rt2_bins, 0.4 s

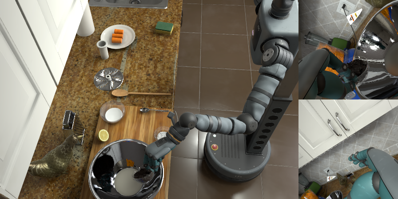R 315 -2 1488, 29 93 -23, 96 -27 13, 96, tips 15 -12 123, 21 106 124, 4 106 125, -13 107 122, -28 104 102. L 502 596 1102, 7 53 -84, -90 -33 -29, 0, tips 13 -37 125, 26 -46 124, 8 -51 126, -10 -43 56, -22 -42 51. Camera 418 1030 2169, 10 -57 -82, -99 -11 -4

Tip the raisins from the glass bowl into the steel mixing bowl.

0 128 128 128 128 128 128 0 128 128 128 128 128 128 128 128 128 128 128 128 128 128 128 134 120 128 176 163 131 255 128 128 128 128 128 128 128 128 128 128 128 128 128 128 128
